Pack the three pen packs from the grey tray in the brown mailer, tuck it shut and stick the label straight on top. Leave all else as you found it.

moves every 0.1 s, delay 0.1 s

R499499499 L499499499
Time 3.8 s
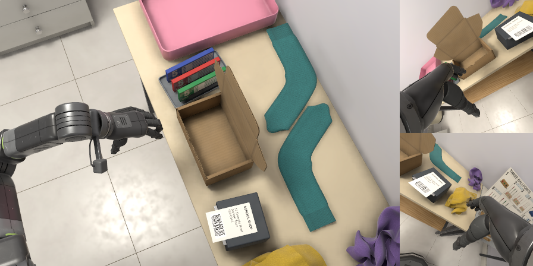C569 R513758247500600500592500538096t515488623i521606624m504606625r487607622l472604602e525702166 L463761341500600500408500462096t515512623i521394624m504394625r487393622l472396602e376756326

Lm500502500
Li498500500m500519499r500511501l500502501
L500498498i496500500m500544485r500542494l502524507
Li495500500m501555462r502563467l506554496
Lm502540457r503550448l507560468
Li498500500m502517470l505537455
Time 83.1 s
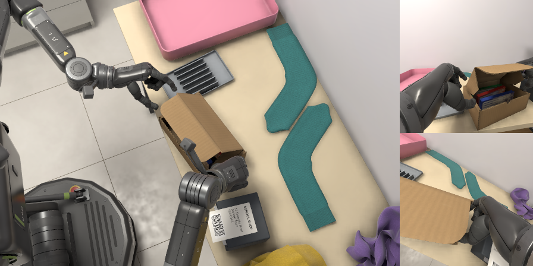C569 R518779328487597521591503541038t518511623i515585625m506544574r490540566l478540559e479753235 L478769376570559460429550450036t515489624i515418625m507457575r490460566l479461559e374743438

R499494498t497493501
R497492498501497497500
R496493499501493498500t499500501
R495498500501489499500t500503501
R496500501500487500500t500504500
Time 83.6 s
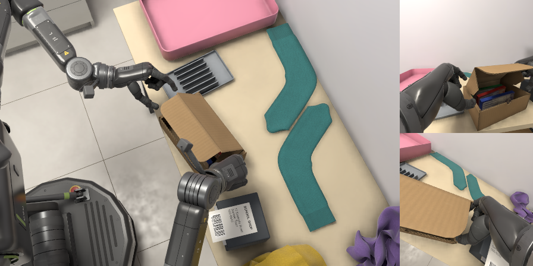C569 R517777328487597520588502547044t515505624i515585625m506544574r490540566l478540559e479752234 L478769376570559460429550450036t515489624i515418625m507457575r490460566l479461559e373742438

R496502501500490500500
R497503501500494500500
R497507501
R499511500501499500500
R498515499e498505497
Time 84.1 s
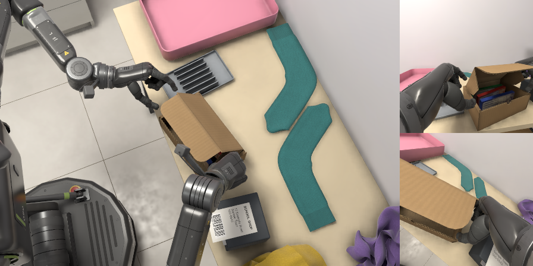C569 R515778329485597519582501558040t515509624i515585625m506544574r490540566l478540559e479753234 L478769376570559460429550450036t515489624i515418625m507457575r490460566l479461559e373742438

R498520499
R499522499
Rt499500501
R498522499498500501500
Ri500501501
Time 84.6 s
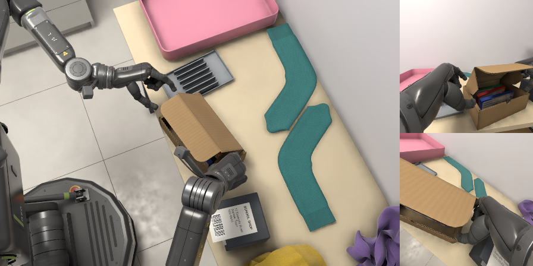C569 R516779329486597521581500558041t516508624i515584625m506544574r490540566l478540559e478753233 L478769375570559460429550450036t515489624i515418625m507457575r490460566l479461559e374742438

R498522499t498501501
L502499500500500501500
R498522499497500503500t497501501 L504497502499500504500
R498522499497501504500 L506494503497500507500
L508490505495500510500
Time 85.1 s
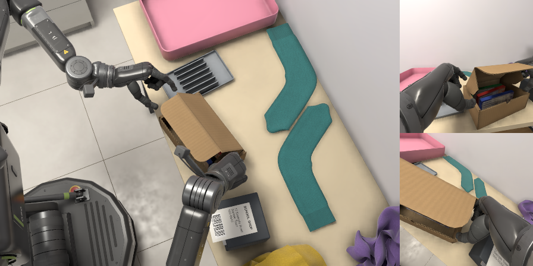C569 R516778329485597520581500558040t516509625i515584625m506544574r490540566l478540559e479753233 L478768376568561460428547449036t515489624i515418625m507457575r490460566l479461559e374742438

R498523499497502503500 L509488505493501513500
R498523499497503503500i499502500 L509488505493501514500
R498523499497504503500t498501499 L509488505493501514500e505487501
R498523498497505502500 L510488505493501515500
R498523498497506502500 L510487505493501515500
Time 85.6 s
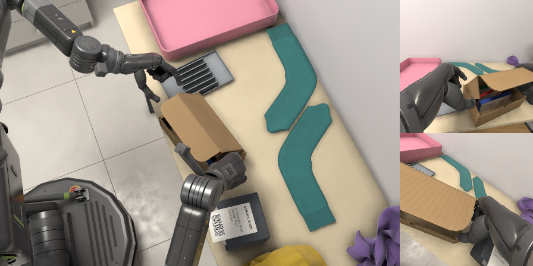C569 R515778330486597520584501554040t513508624i516584625m506544574r490540566l478540559e479753234 L481762378553569451419524446036t515489624i515418625m507457575r490460566l479461559e375737439

R499522498497507503500i499503500 L510488505493501515500
R499522498498507503500t502501501i498503501 L510488505493501515500
R499522498498507503500t504501501 L510488505492501515500
R499522498498506503500t505501501i496503500 L509489504492501515500
R498523498498506502500t507501501 L509489504493501514500
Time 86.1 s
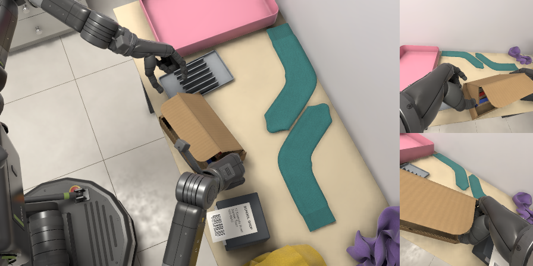C569 R515778330487597522589501546040t510509624i517584626m506544574r490540566l478540559e479753234 L484756381533573441416495446036t515489624i515418625m507457575r490460566l479461559e381732438

R498523498498506502500t508501501 L509490504494501513500
Rt508501501 L507492503495500510500
R497521501499503501500t507500502i501498500 L505495502497500507500
Rt507500502i502498500
Rt508500502 L501499500
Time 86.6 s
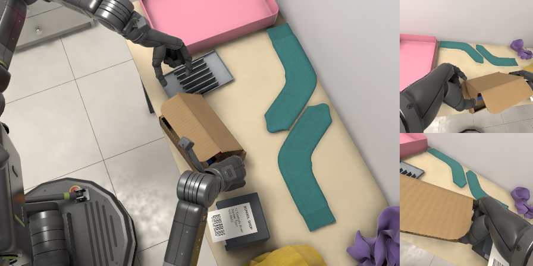C569 R516779329485597520591505541041t513509624i513586626m506544574r490540566l478540559e479753235 L487752382519573434418475448036t515489624i515418625m507457575r490460566l479461559e389730437

hold
Rt509501501
hold
R494519502503501495500 L498500496500498500500
R493518501506500490500 L494499490500495500500
R493517501506498490500 L489499483501492499500
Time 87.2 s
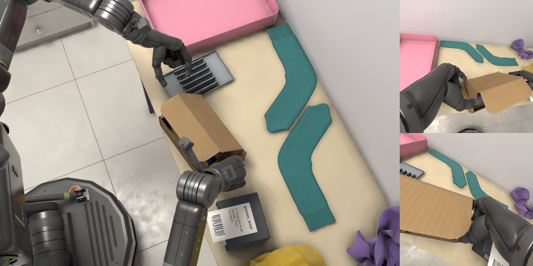C569 R516779328487597522591503542041t513509624i515585626m506544574r490540566l478540559e479753235 L486752381521573435419475447036t515489624i515418625m507457575r490460566l479461559e389729437

R494519502504495492500 L487499478501489498500e503493498
R496520504502491495500 L492499476501490498500
R496521504501488497500 L500499477500494499500
R498522504499488498500 L507500481500497500500
R498522504498490499500t505499500 L510501484
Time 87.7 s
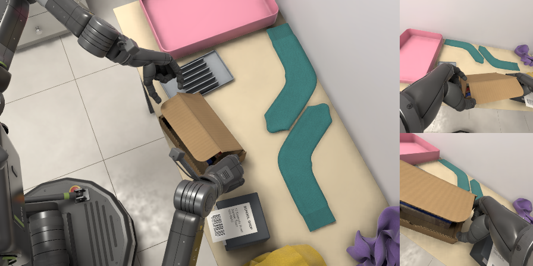C569 R515778329491597524583494555039t516510625i515585626m506544574r490540566l478540559e478754230 L483752370532573439427478435036t515489624i515418625m507457575r490460566l479461559e392727436

R498523504498493501500 L509501489
R498523503498497503500t502500500
R497522502497500504500t500501501
R496522502497501504500
Rt499502500
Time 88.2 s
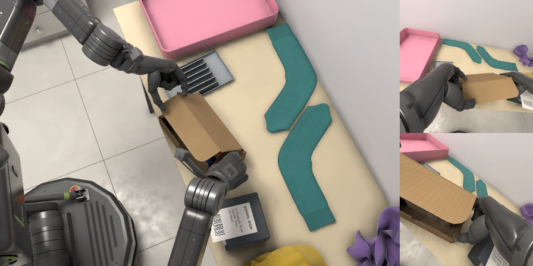C569 R516779329485597520578499562041t519508624i514585625m506544574r490540566l478540559e479753233 L485752366532573440427478435036t515489624i515418625m507457575r490460566l479461559e398726435

R496523501497500503500t499502500
Rt499502500i502500501
Rt498502500
hold
Rt498503500
hold
Ri502500501 L502501501
L503501502
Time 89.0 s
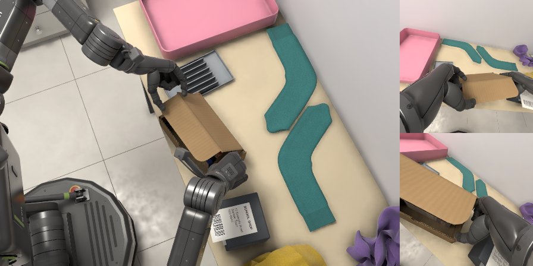C569 R516779329485597520579499562041t518508624i514585625m506544574r490540566l478540559e479753233 L485752366532573440427478435036t515489624i515418625m507457575r490460566l479461559e398726435

hold
Rt497504500
hold
Rt497504501
L501502500
R497523501497501504500t497504501i502500502 L500507500501500499500
R497523500497502503500t497504500 L498512499502500498500
R497523500497502503500i502500501 L497514498503499496500
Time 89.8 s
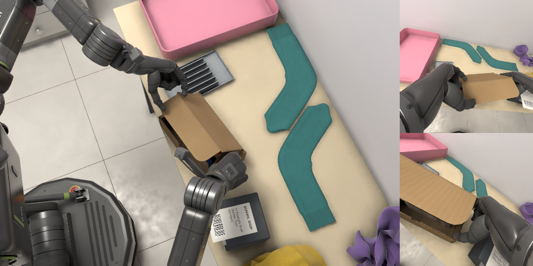C569 R516779329485597520579500561041t518508625i515584625m506544574r490540566l478540559e479753233 L485753366532573440427479435036t515489624i515418625m507457575r490460566l479461559e398727435

L496514497504499494500
Ri501501500 L496515497505500492500
L496515497506500490500
L498516498507500488500
L500515499506500488500e497510501
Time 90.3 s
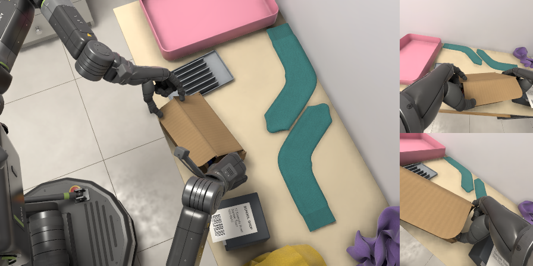C569 R516779329486597520581499559041t517509624i516585626m506544574r490540566l478540559e479753233 L483759365542573446426494433037t515489624i515418625m507457575r490460566l479461559e396731436

Re499504501 L504514502504500489500t500499501e496509501
Rt498504500 L507513504502500492500
L509513506
Ri500501500 L511513507498500500500t500498500
L512513508497500503500t500497500
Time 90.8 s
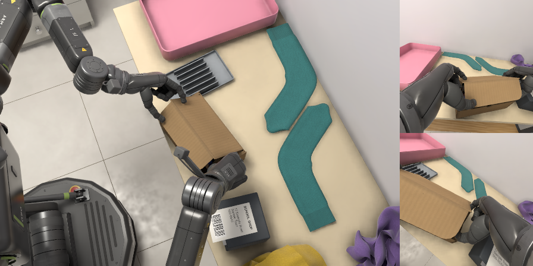C569 R516779329486597520581499559040t517509624i516585626m506544574r490540566l478540559e479752233 L484765365553569451426510434038t515490625i515418625m507457575r490460566l479461559e394735436

Rt498504500i500500499 L511513507497499504500
L506514504500499501500t500495499
Ri500499500 L502516500502500498500
Ri500499501 L498517498504500495500
L496517497505499494500t499493500
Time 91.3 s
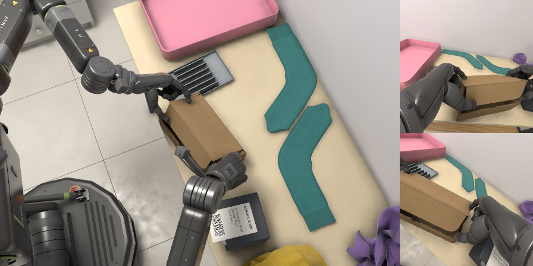C569 R515779329485597520581501559041t517509624i515586624m506544574r490540566l478540559e479752233 L487771368553568450426509434040t515492624i516416625m507457575r490460566l479461559e394738436

L495517496504499496500i499504500
L496515496502500498500t500493500
Rt499505501 L498511498t500494500i498506500
Rt500505501i500498502 Li498509500
Li497512500
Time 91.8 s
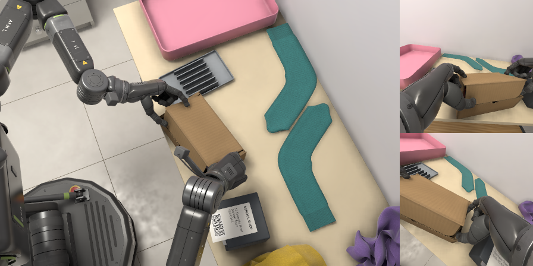C569 R515779329485597520581500559041t517509624i515586625m506544574r490540566l478540559e479752233 L484775366560566454427520435039t516487624i517410625m507457575r490460566l479461559e394742436

Ri500498501 Li497514500
Lt499498500i497515500
L503506501i497517500
Rt500504500 L505503503i497518500
L507500504498500504500t498498500i497518500
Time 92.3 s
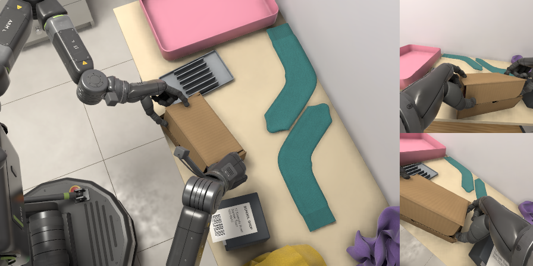C569 R515778329486597520580500559040t517509625i515585626m506544574r490540566l478540559e479752233 L484775366560566454427521435039t516488624i516411625m507457575r490460566l479461559e394742436

L508499505i498518499
L509500505497499505500
Ri500499500 L509503505496499507500t501492500e503493500
L505507503496500506500t502491500e501495500
L501512500i500507499e501500500
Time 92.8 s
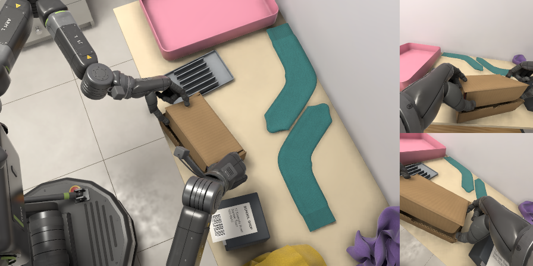C569 R515778329486597520580500559040t517509625i515585626m506544574r490540566l478540559e479752233 L487773368557567452426515434038t513493624i514423625m507457575r490460566l479461559e394740436

Ri500498500 L498514498500499501500t503489499i500506499
L497513497501499500500i500504499
L498510497501500500500t504489499
Li499505500
Rt500504500 Lt503490500i499506500
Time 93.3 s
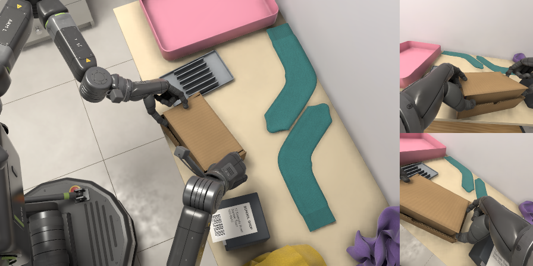C569 R515779329485597520580500560041t517509624i515585625m506544574r490540566l478540559e479752233 L485776367557567453427517434037t514490624i515419625m507457575r490460566l479461559e394741436

Lt503490500
Ri500497501
R499520500t500501500i500499501 L502505501t503493500i499505500
R499510498t501501500i500500501 L500505500500503504500
R500500495498500503500t499505500i500495500 L498504500500506506500t503494500i499505499
R500490491500501501500t498509500i500489500 L496502499500507508500t503494500i499505499
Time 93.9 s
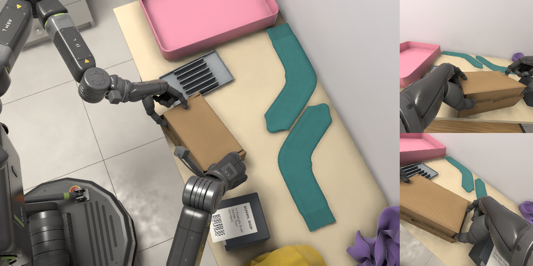C569 R515778329485597519580500560040t517509624i515586626m506544574r490540566l478540559e479752233 L484776366556568452425516436037t515489624i515417626m507457575r490460566l479461559e393741436

R497483485503502498500t498511500i500489500 L495500498499506509500t502497500i499503499
R491485478508504494500t499510500i500490500 L494501496498504512500t501498500i499503500
R486494472512505492500t500509500 L494502496498502515500t500501500
R484500470514506491500t500507500i500494500 L496505495498500517500t499504500i499502500
R484501470514506491500t500503500i500494500e472514453 L498507496499500516500t498505500i499501500
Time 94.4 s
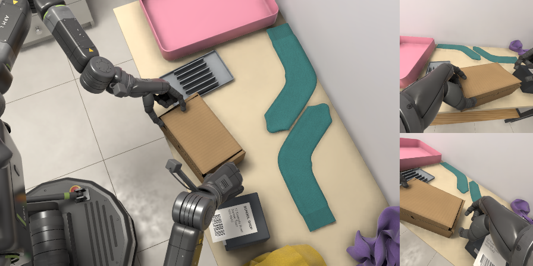C569 R513773321493595529583489555020t515523624i515572626m506544574r490540566l478540559e475754221 L482777365540575447418502442037t518487625i515415625m507457575r490460566l479461559e392737437

R484502471514506491500t500500499i500497500e469513455 L499509497499501513500t498506500i499500501
R484502471514506490500t501505499i501493499m500500499r500500499e466513457 L499508498499501509500i499500501
R485502472514506490500t500499500i500498500m500500501r500500501 Lt499503500
R486502471514506490500t500503500i500495499m500499500r500501500
R486503471514506490500t499499501i499502500m500500501r500500501 Li498500500
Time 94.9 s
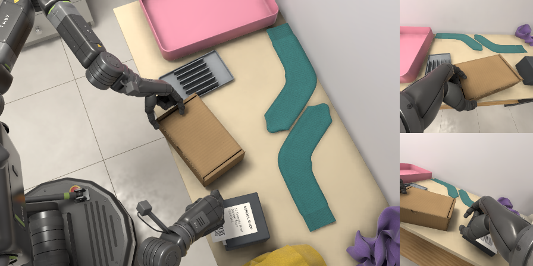C569 R506773307514585552584462540011t515528624i516565625m506544574r490540565l478540559e459761198 L481778365527580446419488443044t515494625i515413626m507457575r490460566l479461559e396734436

R485503472514505490500
R485502473515505490500t500499500 Li498499500
R486503474514506491500
R489506475514506491500e456515484 Li498498500
R494509479512505492500e461518491 Li498498499
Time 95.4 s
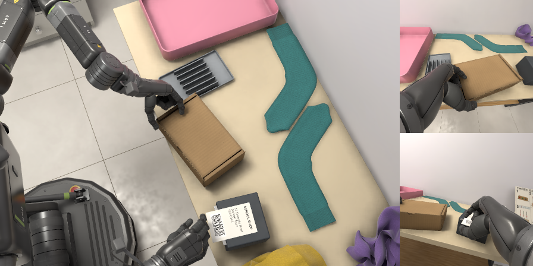C569 R499773293533565568578440519013t515527624i515566625m506544575r490540566l478540559e437766182 L481778364527580446419489443045t515495625i515413626m507457575r490460566l479461559e396734436

R504515488507503495500e476520500
R511517497
R509511502 L501507499499500503500
L500507499
hold
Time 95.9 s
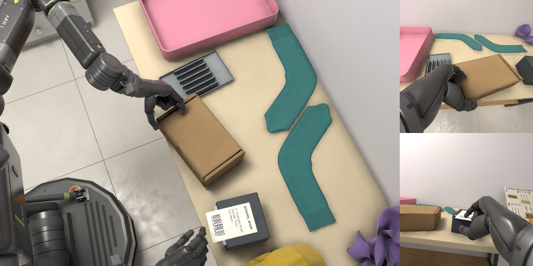C569 R500779288541554574574433508013t515527624i515566625m506544575r490540566l478540559e426774182 L481778364527580446419489443045t515495625i515413625m507457575r490460566l479461559e396734436

hold
R501500500 L500505498503500501500
L499503498507499498500
L499499496511498495500i497498501
L499496496513498493500e516496494
